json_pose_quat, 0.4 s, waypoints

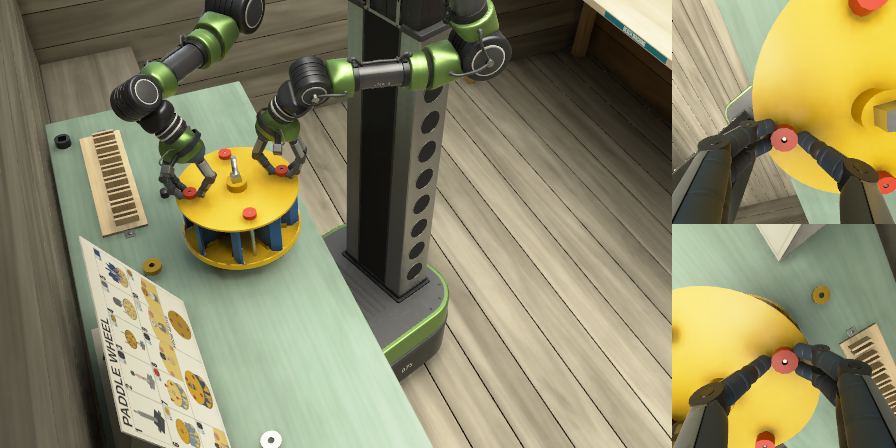R 491 23 191, 1 0 -100, 67 -74 0, 24, tips 0 -23 146, 12 19 147, -12 18 147. L 304 90 189, -2 0 -100, 74 -68 -1, 24, tips 0 23 146, 12 -18 147, -12 -19 147. Base. Camera 978 1082 1230, -45 -54 -71, -77 64 -1
{"right": {"position": [0.491, 0.023, 0.191], "rotation": [0.000, 0.932, 0.361, 0.004], "gripper": 0.024, "thumb": [0.000, -0.023, 0.146], "index": [0.012, 0.019, 0.147], "middle": [-0.012, 0.018, 0.147]}, "left": {"position": [0.304, 0.090, 0.189], "rotation": [0.003, -0.915, -0.403, 0.007], "gripper": 0.024, "thumb": [0.000, 0.023, 0.146], "index": [0.012, -0.018, 0.147], "middle": [-0.012, -0.019, 0.147]}, "base": [0.000, 0.000, 0.000]}

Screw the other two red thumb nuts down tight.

{"right": {"position": [0.492, 0.024, 0.190], "rotation": [0.001, 0.994, 0.110, 0.001], "gripper": 0.005, "thumb": [0.000, -0.012, 0.142], "index": [0.012, 0.010, 0.144], "middle": [-0.012, 0.009, 0.144]}, "left": {"position": [0.304, 0.089, 0.189], "rotation": [-0.004, -0.986, -0.168, 0.001], "gripper": 0.004, "thumb": [0.000, 0.005, 0.139], "index": [0.012, -0.005, 0.141], "middle": [-0.012, -0.005, 0.142]}}
